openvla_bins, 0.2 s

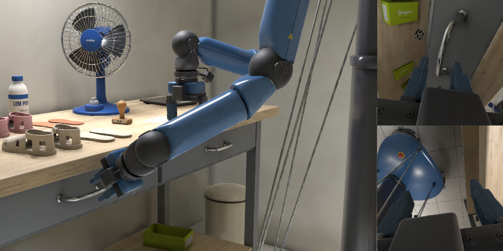R -3 2 1374, 2 99 15, -83 -7 56, 88. L -208 149 1185, -60 45 66, -46 -87 17, 36. Base. Camera 1124, 1 -99 -17

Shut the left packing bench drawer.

128 128 128 128 128 128 239 151 107 112 121 130 119 97 128 128 128
